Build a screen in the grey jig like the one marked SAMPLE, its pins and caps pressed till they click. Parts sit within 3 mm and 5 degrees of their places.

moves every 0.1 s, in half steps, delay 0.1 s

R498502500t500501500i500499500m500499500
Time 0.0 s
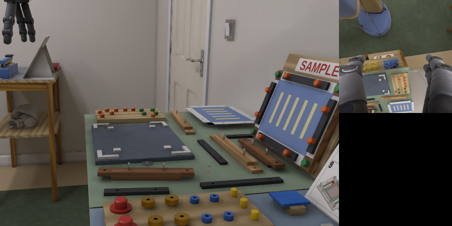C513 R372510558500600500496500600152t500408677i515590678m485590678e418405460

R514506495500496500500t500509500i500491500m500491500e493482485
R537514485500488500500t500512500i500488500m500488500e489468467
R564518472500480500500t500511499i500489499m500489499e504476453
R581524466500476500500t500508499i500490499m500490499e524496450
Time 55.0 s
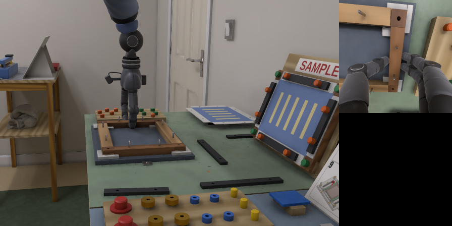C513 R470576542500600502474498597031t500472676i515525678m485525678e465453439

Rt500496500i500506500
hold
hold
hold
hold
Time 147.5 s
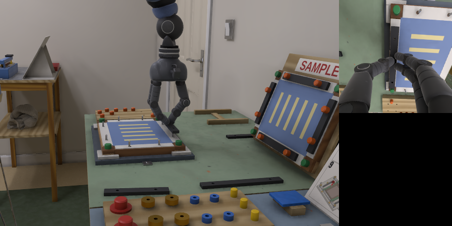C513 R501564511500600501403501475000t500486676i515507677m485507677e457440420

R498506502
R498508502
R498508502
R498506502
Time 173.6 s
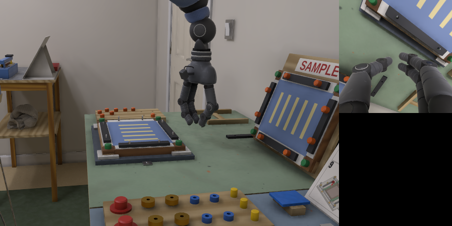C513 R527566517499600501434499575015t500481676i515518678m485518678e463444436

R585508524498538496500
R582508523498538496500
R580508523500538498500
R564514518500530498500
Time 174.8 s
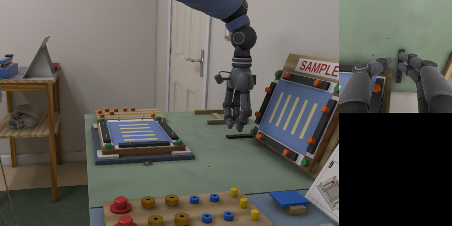C513 R556570525500600500475500597015t500481676i515518678m485518678e470458461

hold
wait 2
R498518500
R498536498
R496538498
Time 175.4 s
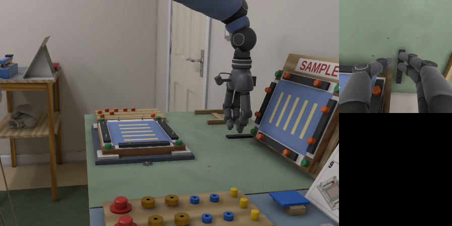C513 R556573524500600500475500597015t500481676i515518678m485518678e470459461

R494526501
R488512499
R478508496
R471506495m500501501
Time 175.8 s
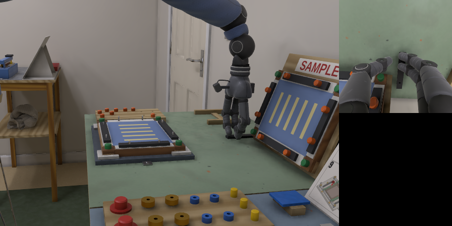C513 R555577524500600500475500597014t500481676i515517678m485517677e471462460

R469506493i500502501
R469506493i500503501m500502501
R469506495i500504501
R480506498
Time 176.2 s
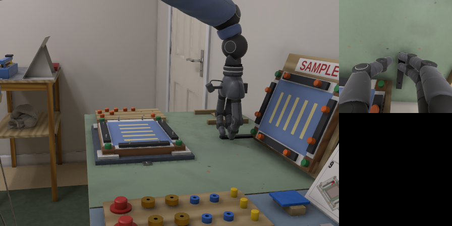C513 R549577522501600500475500597013t500481676i515516677m485517677e470461453

Rm500503501
Ri500503502m500503502
Ri500503502
R496504502m500504502
R500490504i500504502
R505472510
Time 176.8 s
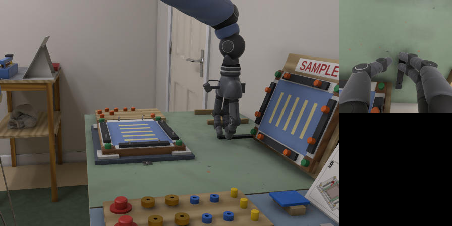C513 R548577522500600500475500597014t500481676i515518678m485517678e470460451

R516460525i500500499m500501500e500482542
R525462536i500498499m500498499e500482562
R525478536e502496562
R520492526
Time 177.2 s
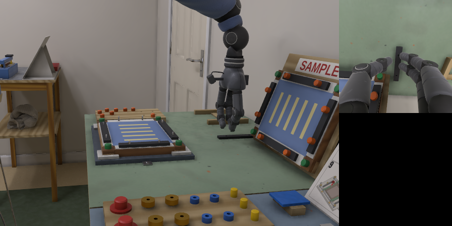C513 R551570526500600500475500597017t500481676i515520678m485520679e470457458

R511500513
hold
hold
hold
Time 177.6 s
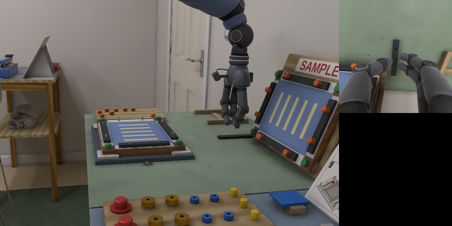C513 R555569529500600500475500597016t500481676i515519678m485518678e470457464

hold
hold
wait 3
R498522502500502500500
R500544502
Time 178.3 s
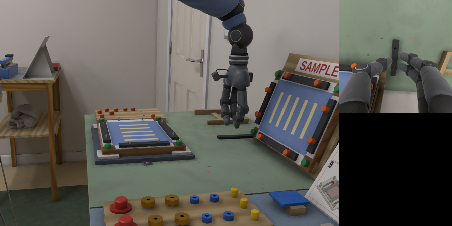C513 R555569529500600500475500597016t500481676i515519678m485518678e470457464

R498548502500502500500
R498534502
R498516500
hold
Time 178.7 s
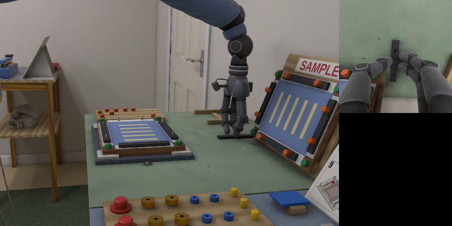C513 R555577529500600500476500597016t500481676i515519678m485518678e471463464

hold
R496500502
Ri500495500m500495500
Ri500494500
Ri500494500m500495500
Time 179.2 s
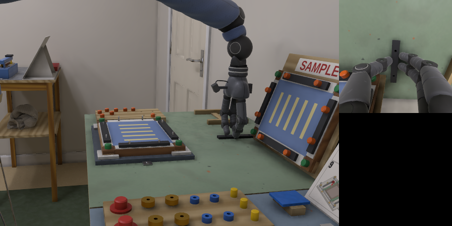C513 R555578529500600500476500597015t500481676i515518678m485517678e471463464

Ri500494499m500494499
Ri500500499m500498499
Rt500505498i500497498m500497498
Rt500506498i500497499m500498499
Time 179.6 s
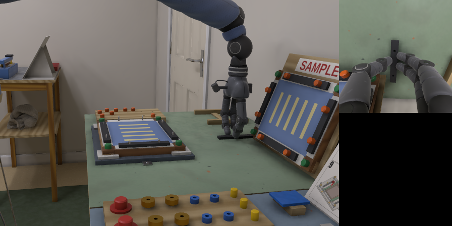C513 R555578529500600500476500597010t500480677i515512678m485512678e471463464

hold
Rt500503499i500497499m500498499
Rm500498499
Rt500502499i500497499m500498499
Rt500503499i500497499m500498499
Ri500497499m500497499
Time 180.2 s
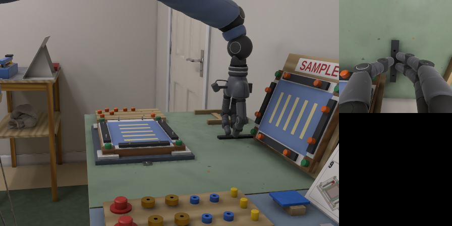C513 R555578529500600500476500597003t500485675i515510677m485510677e471463464

Rt500503500i500497499
R498500502t500503499i500496499m500497500
Rt500504499
Rt500504498i500496499m500496499
Rt500505498i500496498m500496498
R498498500t500506497i500495498
R496476500t500507497m500495498
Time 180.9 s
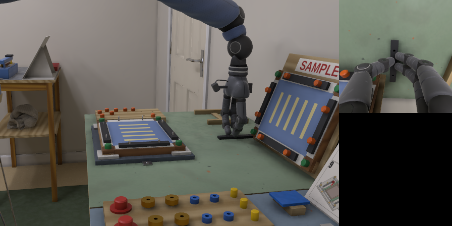C513 R555577529500600500476500597000t500486675i515508677m485508677e471463464

R490448503i500494498
R468430507
R443430511e487448469
R417456516e483440465
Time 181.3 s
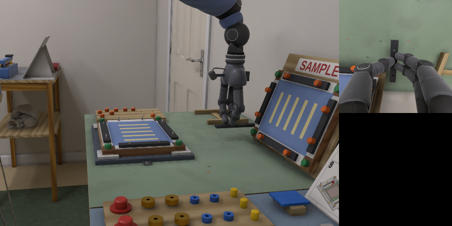C513 R550566530501600500476500597000t500486675i515508677m485508677e470457461

R403482521e483448467
R396494522500498502500e487464465
R394498522e491480463
R396500522e493488467
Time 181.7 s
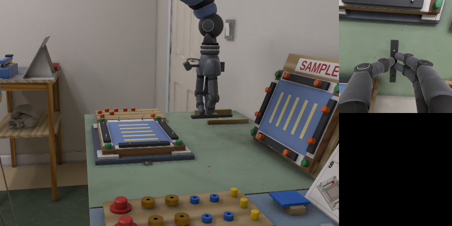C513 R530562534501600500475501597000t500486675i515508677m485508677e466446452

R396500522e493492472
R394498522e494494476
R394498522e494492482
R394498522
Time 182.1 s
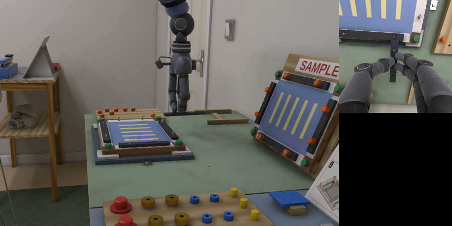C513 R508562538501600500475500597000t500486675i515508677m485508677e464443445

R396500522500498502500
R394502522
R394500522e498496502
R398500523e499492508
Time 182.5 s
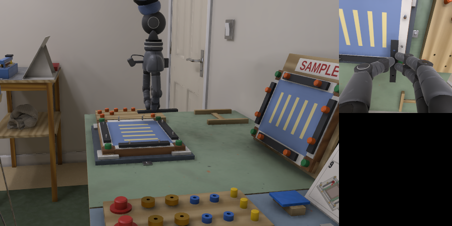C513 R486561542501600500474500597000t500486675i515508677m485508677e464442442

R400502523e501496512
R419508517e503504512
R443514511
R468512507
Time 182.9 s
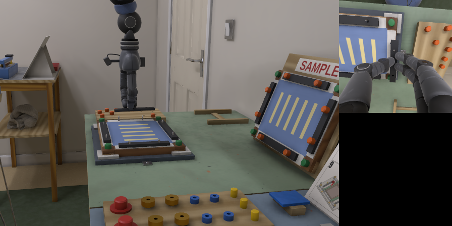C513 R467562546501600500474500597000t500486675i515508677m485508677e463440444

hold
hold
hold
hold
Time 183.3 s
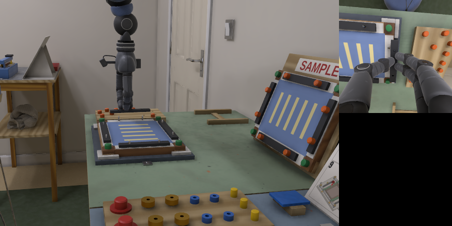C513 R465563546500600500474500597000t500486675i515508677m485508677e464441445

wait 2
R501504486
R505508469500500502500
R504508476
R499506492
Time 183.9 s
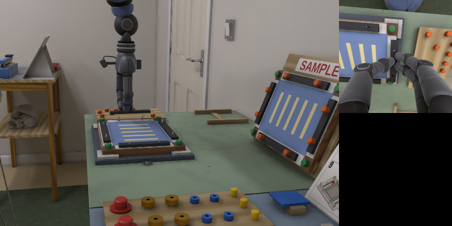C513 R466564543499600500474500597000t500486675i515508677m485508677e464442441

R498506502
R498506504
R498506502
R498506500
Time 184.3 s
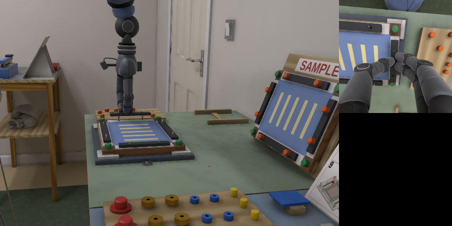C513 R466565542499600500474499597000t500486675i515508677m485508677e464443441

R498508502
R498508502
hold
hold
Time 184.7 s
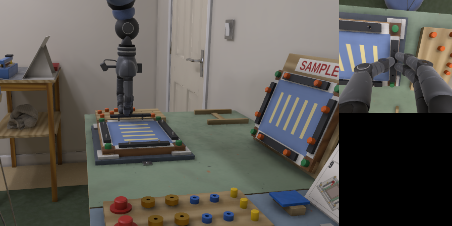C513 R466566542499600500474500597000t500486675i515508677m485508677e464444441

hold
R498506502
R498512502
R498514502
R496512502
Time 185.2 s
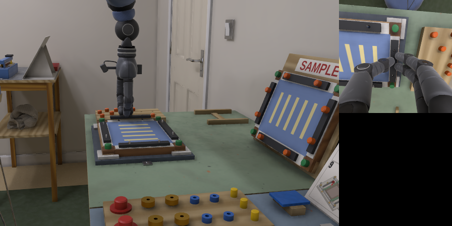C513 R466567542499600500474500597000t500486675i515508677m485508677e465445441

hold
hold
hold
R498502502t500506497i500496497m500496498
Rt500501499i500502499m500502499
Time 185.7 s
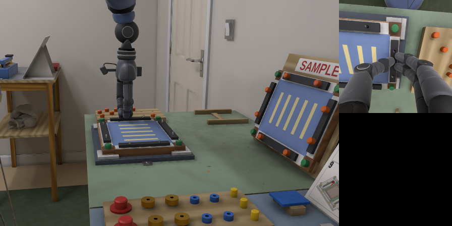C513 R466569542499600500475500597000t500486675i515508677m485508677e465446441

Rt500496501i500508501m500508501
Rt500494502i500510502m500510502
hold
hold
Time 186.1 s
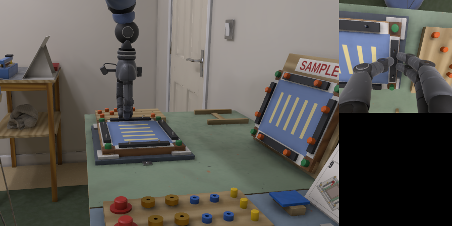C513 R466569542499600500474500597008t500483676i515514677m485514677e465446441

hold
hold
R493484507500498500500t500497500i500503500m500503500e494482505
R484470518500492500500
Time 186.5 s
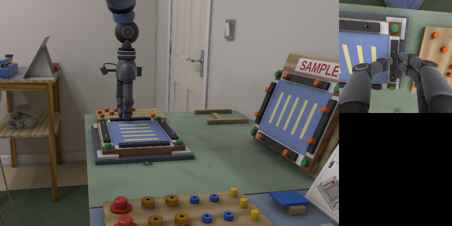C513 R466569542499600500474500597015t500481677i515518678m485518678e465446441

R467474535500482498500
R454492550500474498500
R445502559498470500500
R443504559498468500500
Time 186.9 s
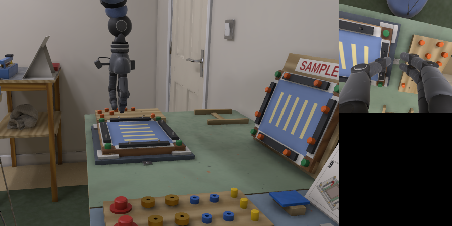C513 R458564550500600500460500592020t500478677i515520678m485520678e464442448

R445506557500470500500e502492562
R449508553502472500500
R460512542500478500500
R471514531500486500500
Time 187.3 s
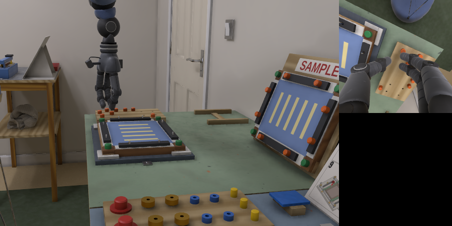C513 R447566562500600500442500581020t500478677i515520678m485520678e465440462

R484510518502492500500
hold
hold
hold
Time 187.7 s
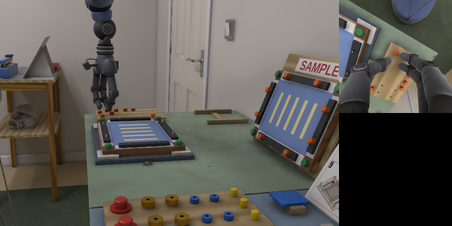C513 R445567565500600500437500578020t500478677i515520678m485520678e465441467

hold
hold
hold
R498502502
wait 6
R489508491
R480516484
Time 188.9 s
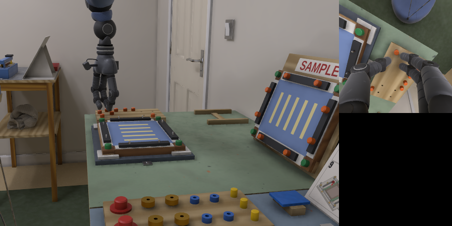C513 R445567565500600500438500578020t500478677i515520678m485520678e465442467

R483516488
R492514497
R498514500
R498516500
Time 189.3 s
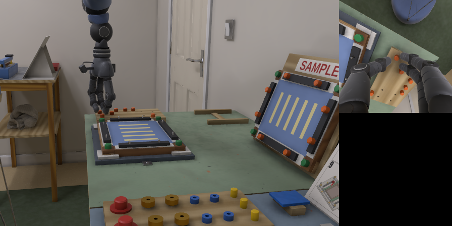C513 R442570562500600500438500578020t500478677i515520678m485520678e466443466

R498516502
R498516502
R498512502
R498508502
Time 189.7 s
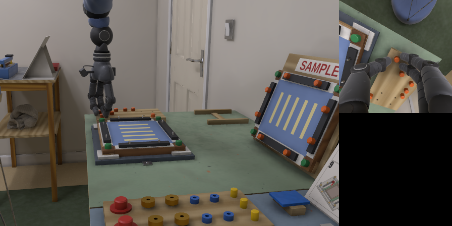C513 R442573562500600500438500578020t500478677i515520678m485520678e467446466

hold
R498504500
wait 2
Rt500504500i500495500m500495500
hold
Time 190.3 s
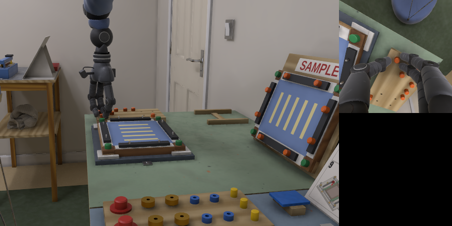C513 R442574562500600500438500578020t500478676i515521678m485520678e467446466

Rt500505500i500495500m500495500
Rt500505500i500495500m500495500
Rt500505500i500495500m500495500
Rt500505500i500495500m500495500
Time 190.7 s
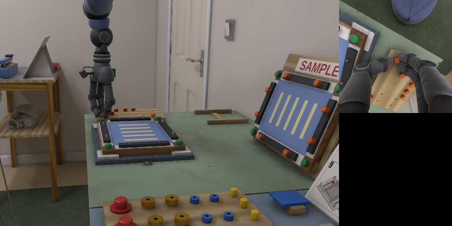C513 R442574562500600500438500578009t500483677i515514678m485514678e467446466

Rt500505500i500495500m500495500
Rt500500499i500495500m500494500
Rt500503499i500498499m500498499
hold
